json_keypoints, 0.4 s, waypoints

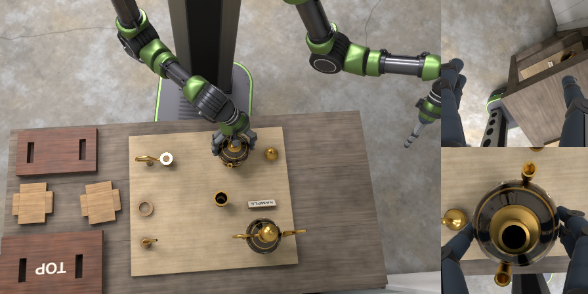R 411 137 100, 37 6 -93, 17 -99 1, 98, tips 0 -56 146, 12 60 147, -12 58 148. L 305 701 162, 5 12 -99, 91 -42 0, 126, tips 0 75 145, 12 -74 147, -12 -74 147. Base. Camera 769 84 1388, -27 1 -96, -7 100 3
{"right": {"points": [366.0, 129.6, 211.6, 400.7, 194.8, 100.1, 421.0, 78.4, 100.9], "thumb": [0.0, -56.5, 146.0], "index": [11.5, 59.8, 147.4], "middle": [-11.5, 57.5, 147.8]}, "left": {"points": [298.3, 686.6, 281.1, 370.9, 669.9, 162.0, 238.6, 731.8, 162.2], "thumb": [0.0, 75.2, 145.4], "index": [11.5, -74.1, 146.5], "middle": [-11.5, -74.1, 146.5]}, "base": [0.0, 0.0, 0.000]}

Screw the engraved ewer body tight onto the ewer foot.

{"right": {"points": [365.7, 131.9, 205.9, 404.6, 188.1, 94.5, 416.9, 85.5, 95.0], "thumb": [0.0, -13.4, 141.7], "index": [11.5, 21.0, 145.9], "middle": [-11.5, 21.6, 146.2]}, "left": {"points": [298.1, 686.6, 280.9, 370.8, 670.0, 161.8, 238.5, 731.9, 162.0]}, "base": [-0.1, 0.0, 0.000]}
